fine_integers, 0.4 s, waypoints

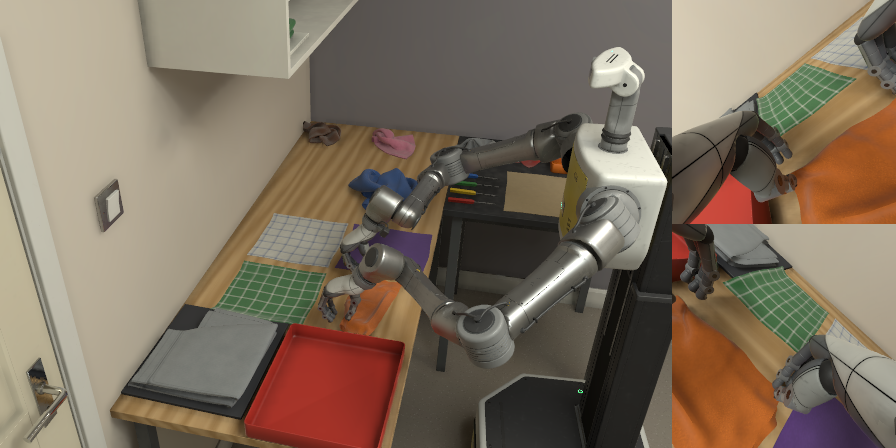R 668 -5 38, -21 0 -98, 98 5 -21, 0, tips 18 47 133, 26 58 135, 6 53 134, -11 56 132. L 693 204 44, 1 -1 -100, -99 14 -1, 23, tips 15 -31 134, 25 -70 136, 6 -71 136, -12 -71 131. Base. Camera 493 1594 1195, 13 -84 -53, -99 -15 0
66753,-500,3849,-20477,-21627,2179,0,1799,4667,13306,2567,5753,13547,607,5274,13448,-1143,5555,13151,69316,20366,4447,-20519,23725,-177,2341,1534,-3092,13403,2453,-7033,13558,642,-7072,13553,-1163,-7074,13114,0,0,0

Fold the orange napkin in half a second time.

66692,-226,1576,-20930,-20867,2540,0,1843,4720,13283,2516,5556,13477,625,5397,13510,-1143,5352,13152,69388,20361,2211,-20566,23707,-141,2309,1576,-3130,13366,2452,-7038,13556,638,-7011,13549,-1162,-7079,13111,-1,-2,0
